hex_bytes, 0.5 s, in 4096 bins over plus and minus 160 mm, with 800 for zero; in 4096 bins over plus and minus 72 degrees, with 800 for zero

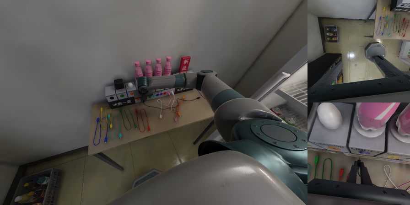R -85 626 548, -11 94 33, 95 0 30, 12. L -582 179 23, 8 99 -9, 88 -3 47, 128. Base. Head -27 50. Camera 684, 0 76 64, 100 0 0

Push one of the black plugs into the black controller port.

84B80481B800800800FFF800800800800800800000800800800800800
